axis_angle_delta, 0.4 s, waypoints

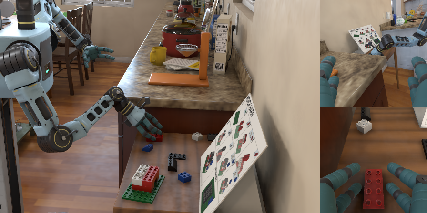R 533 -44 37, 76 -7 -64, -9 -100 0, 40, tips 18 -28 131, 19 28 131, -19 29 131, -19 -28 131. L 283 340 241, 42 -91 -7, -89 -40 -21, 112, tips 19 66 131, 19 -66 131, -19 -66 131, -19 66 131. Base. Camera 432 -1496 682, 7 94 -35, 100 -7 3

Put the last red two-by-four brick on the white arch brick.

right position: 0.1 -0.1 -0.4; rotation: 0.48 0.61 0.64 0.1; gripper: 2.6; thumb: 0.0 0.7 0.0; index: 0.0 -0.7 0.0; middle: 0.0 -0.8 0.0; ring: 0.0 0.7 0.0
left position: 0.0 0.0 0.0
base: 0.0 0.0 0.0
